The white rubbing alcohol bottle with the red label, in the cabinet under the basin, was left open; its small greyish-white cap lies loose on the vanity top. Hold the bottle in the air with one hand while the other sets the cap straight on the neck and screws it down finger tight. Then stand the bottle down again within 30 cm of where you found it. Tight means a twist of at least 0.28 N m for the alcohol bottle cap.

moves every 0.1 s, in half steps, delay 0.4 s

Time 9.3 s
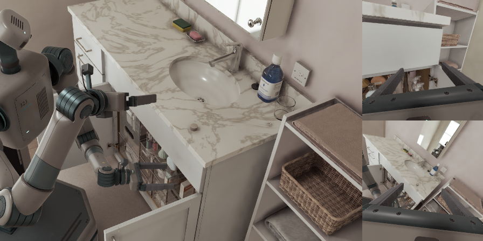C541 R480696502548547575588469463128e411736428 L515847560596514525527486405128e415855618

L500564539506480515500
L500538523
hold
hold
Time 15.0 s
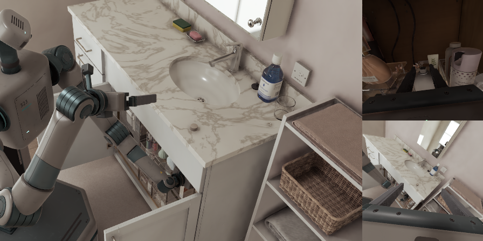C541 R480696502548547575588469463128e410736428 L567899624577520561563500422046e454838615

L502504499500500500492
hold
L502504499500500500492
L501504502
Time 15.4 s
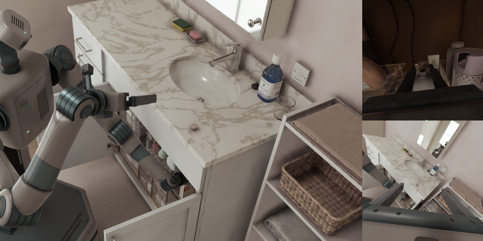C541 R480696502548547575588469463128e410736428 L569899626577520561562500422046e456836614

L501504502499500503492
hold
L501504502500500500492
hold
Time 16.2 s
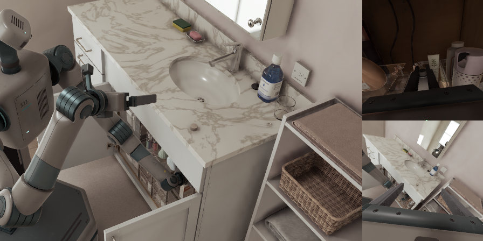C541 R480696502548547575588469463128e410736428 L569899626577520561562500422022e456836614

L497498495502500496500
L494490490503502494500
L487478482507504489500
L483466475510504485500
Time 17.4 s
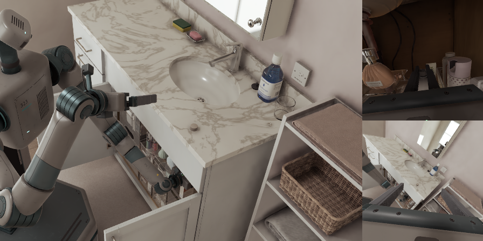C541 R480696502548547575588470463128e410736428 L563887618581501559559499419022e448842619

R503556521501496506500 L455434466509504488500
R505582532502494508500 L448446465507504492500
R504604539504492511500 L441458462
R506614543506492510500 L436472461
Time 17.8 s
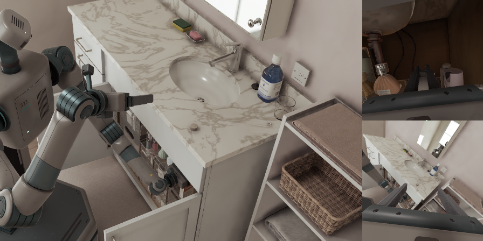C541 R480698503547546575588470463105e410737428 L557874612582488556556499417022e443845624

R505620545507492512500 L432486458501502497500
R504622546507492512500 L429494458
R504622546507490512500 L430498455
R504622546505490513500 L431500452
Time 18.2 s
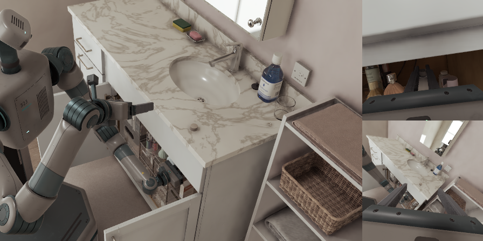C541 R480712508542547577591475466105e411748427 L547864606583484554554500416022e436849628

R505622545505490513500 L433496448
R505620545504492511500 L437490446
R504620546506492510500 L442482443498500501500
R504620546506492510500 L446474443498500504500
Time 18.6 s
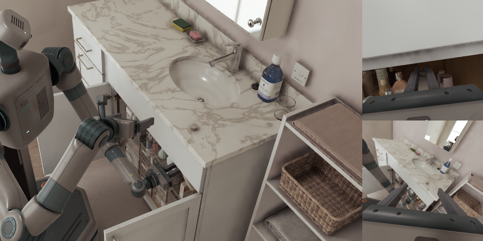C541 R481733516535546581594483470105e410764428 L535863598583484553554500416022e428852626

R504622546507492512500 L451468443497500506500
R504620546504492511500 L456462444495500507500e480504465
R503622545504492511500 L461456444493500508500e483502463
R503620545502494508500 L462454446493500511500e482502462
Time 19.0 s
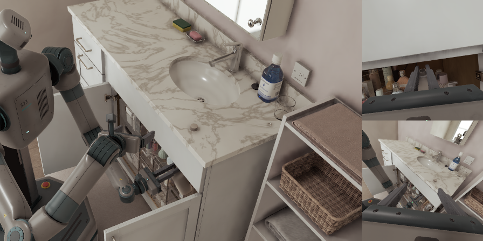C541 R481754524527546585596490474105e410778431 L523861588583485553554500416022e422854621

R500622544503496505500 L462454446492502514500e479500459
R498620545502498503500 L460456451490506515500
R494622542 L448466465491516512500
R493622543 L434478485493526508500
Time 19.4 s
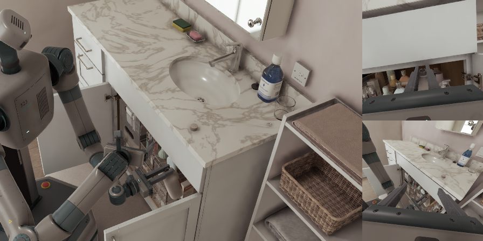C541 R481775532520544587598498479105e409792435 L515854578584492554554500416022e418854615

R488622544 L420488502498534504500
R487620545 L415494512499540503500
R485620541 L410496520499542503500e441506626
R485620541 L408494528500542504500e448496634
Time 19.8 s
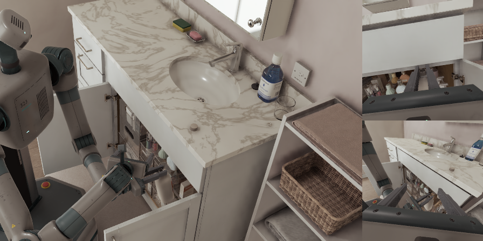C541 R481796539518544588598500480105e404804440 L507847569587504549549500413022e411856615

R483622542 L419492531500540507500e460486634
R483620542 L434492529500540507500e476478630
R483622542 L456496521501540509500
R482620541 L474498511501540509500
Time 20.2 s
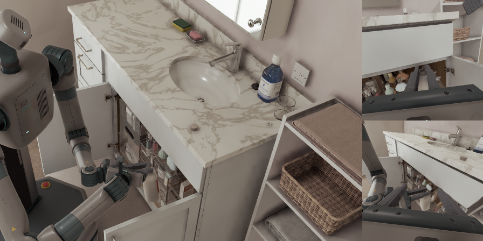C541 R478818547518544588598500480105e398816445 L491846571596507526526500403022e400857637

R484614540 L489500504501534509500
R484604537 L496500500501526506500
R488582528 L500500500502514503500
R492556518 L500500500501506502500
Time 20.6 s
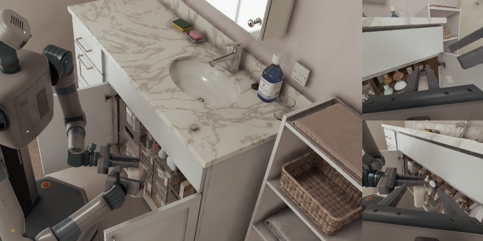C541 R474839554518544588598500480105e392826452 L479845576599514500500500400022e398852659

R499528510
R500514504
R501506502
hold
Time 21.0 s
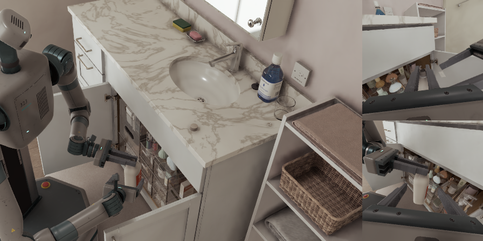C541 R471856560518544588598500480105e388832457 L478844576597518486486500401022e401849668

hold
hold
hold
R503502501 L503500501
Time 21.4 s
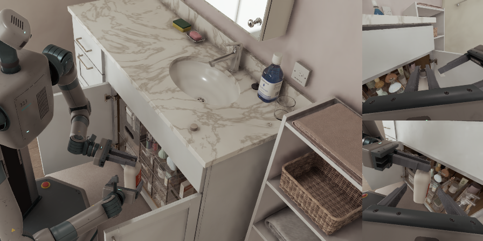C541 R471858561518544588598500480105e388833458 L478844576597518486486500401022e401849668

hold
hold
R503500501 L503498501
R503492501e496490498 L503492501e500492496
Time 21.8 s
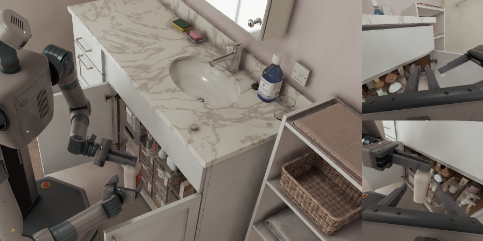C541 R471858561518544588598500480105e388833458 L478844576597518486486500401022e401849668

R503482501e496478498 L503480501e500480496
R501468502e496466498 L501468502e498466497
R501458502e496456498 L501456502e498458497
R501448502e497450495 L501446502e497454495
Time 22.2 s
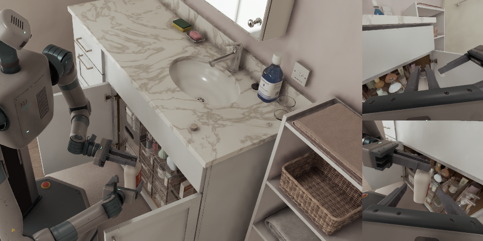C541 R471858561518544588598500480105e388833458 L478844576597518486486500401022e401849668

R503440501e499446494 L503440501e498452492
R503444501e497446495 L503442501e498452492
R503446501e497446495 L503444501e499452494
R501452502e495450496 L501450502e497452495
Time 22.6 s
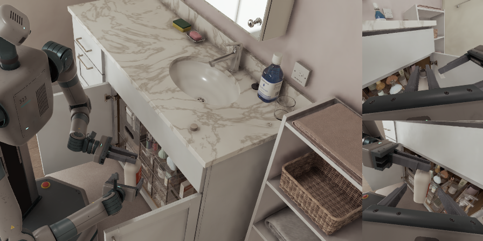C541 R471851561518544588598500480105e388825458 L478838576597518486486500401022e401842668

R501452502e495450496 L501452502e497452495
R501452502e495450496 L501452502e497452495
R503452501e495450496 L502452499e497452495
R502450499e495450496 L503450501e497452495
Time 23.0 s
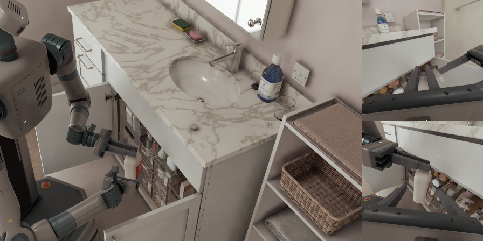C541 R471841561518544588598500480105e389816457 L478827576597518486486500401022e401833668

R502452499e494450497 L503452501e497452495
R501452502e494450497 L503450501e497452495
R501454502e495450499 L503454501e497452495
R501454502e496450498 L503452501e497452495
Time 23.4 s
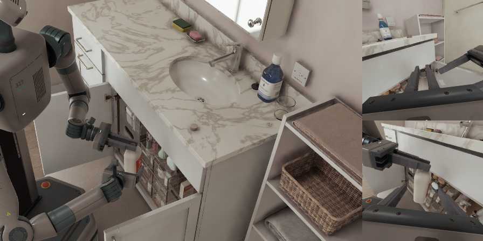C541 R471832561518544588598500480105e389807457 L478818576597518486486500401022e401824668

R503454501e495450496 L501452502e497452495
R503454501e495450496 L501452502e497452495
R503452501e495450496 L501452502e497452495
R503452501e495450496 L503452501e496452493
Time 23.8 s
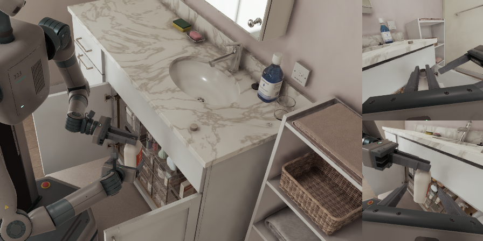C541 R471823561518544588598500480105e389798457 L478810576597518486486500401022e401815668

R503452501e495450496 L503450501e496452493
R503450501e495450496 L503450501e496452493
R501454502e494450497 L503452501e497452495
R501462502e493452500 L503460501e495450496
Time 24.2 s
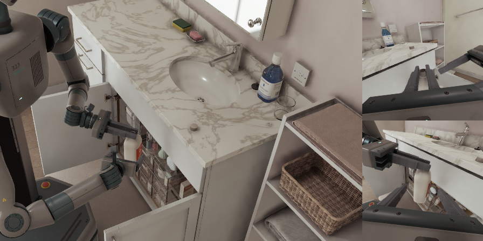C541 R471815561518544588598500480105e389789457 L478801576597518486486500401022e401806668

R501474502e491464501 L503472501e496460498
Re493480500
L501496502
R503500501
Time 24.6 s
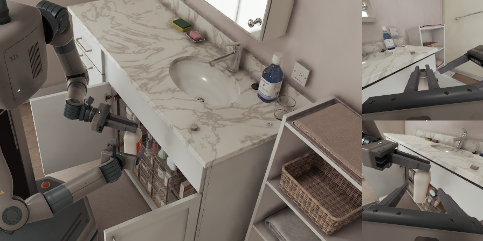C541 R471806561518544588598500480105e389780458 L478792576597518486486500401022e401797668

hold
hold
R503504510
R505510520
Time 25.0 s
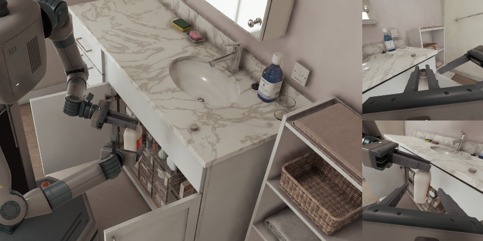C541 R471803561518544588598500480105e388778458 L478790576597518486486500401022e401794668

R509520539
R510528554
R512534565
R513536566500500500500
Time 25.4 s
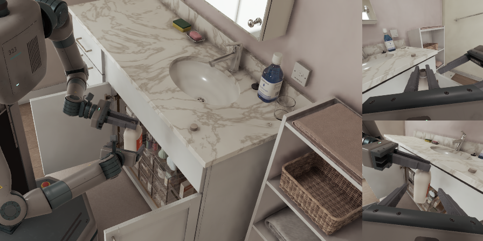C541 R471803562518544588598500480105e389778459 L478789576597518486486500401022e401794668

R511536567
R511532563
R511526551500500500500
R508520537
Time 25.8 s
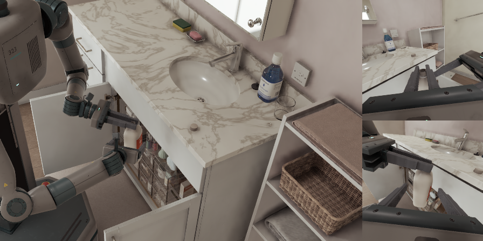C541 R473808571518544588598500480105e392782467 L478789576597518486486500401022e401794668

hold
R502506508
hold
R504502502500500500496
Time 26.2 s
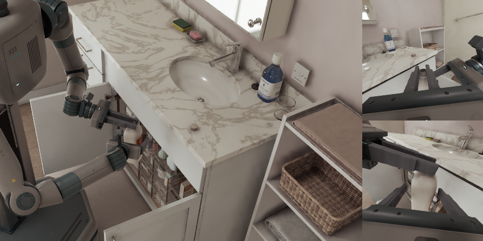C541 R474813581517543588598500481105e394784474 L478789576597518486486500401022e401794668

hold
R503502501500500500496
hold
R501502502500500500496
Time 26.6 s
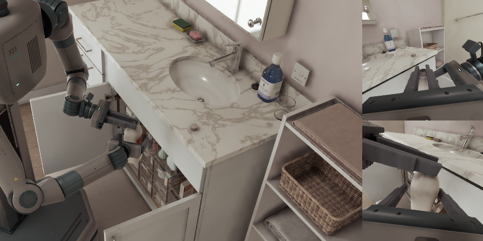C541 R474814583517543588598500481105e395784475 L478789576597518486486500401022e401794668

R501502502
R503502501500500500496
R503502501
R503502501498500501496
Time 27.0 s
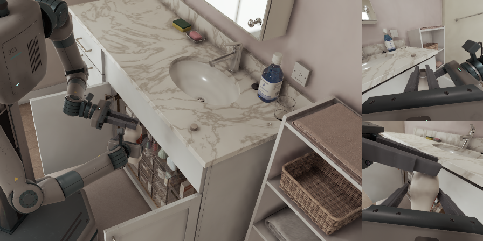C541 R474814583517543588598500481093e395784475 L478789576597518486486500401022e401794668

hold
R503502501500500500496
hold
R503502501500500500496
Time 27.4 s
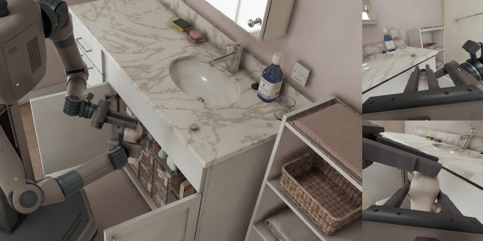C541 R474814583518543588598500481085e395784475 L478789576597518486486500401022e401794668

hold
R501502502500500500496
hold
R501502502501500502496
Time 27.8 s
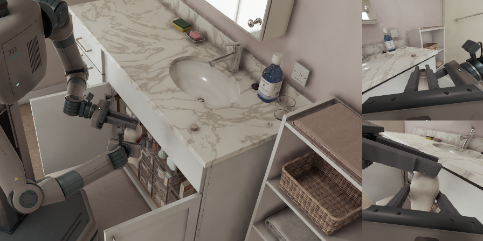C541 R474814583518543588598500481077e395784475 L478789576597518486486500401022e401794668

R503502501
R503502501500500500496
hold
R501502502500500500496
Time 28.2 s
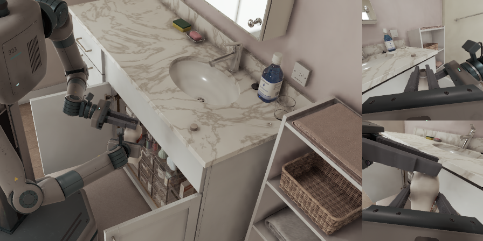C541 R474814583518543588598500481069e395784475 L478789576597518486486500401022e401794668

hold
hold
hold
R503502501 L503502501500500500534
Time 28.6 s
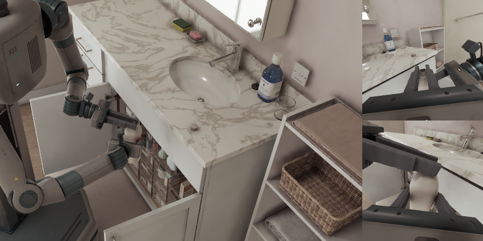C541 R475814583517543588598500481067e395784475 L478789576597518486486500401022e401794668

hold
hold
hold
hold
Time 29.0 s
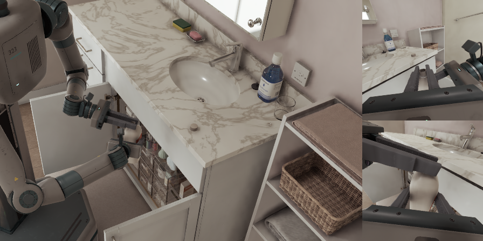C541 R474814583517543588598500481067e395784475 L478789576597518486486500401022e401794668

hold
R503500501500500500506
hold
L503496501
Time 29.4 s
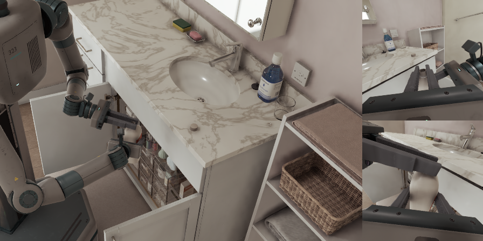C541 R474814583517543589598500481067e395784475 L478789576597518486486500401027e401794668

L504484502
L511468498498504501500
L524456493497508502500
L550458483494518501500
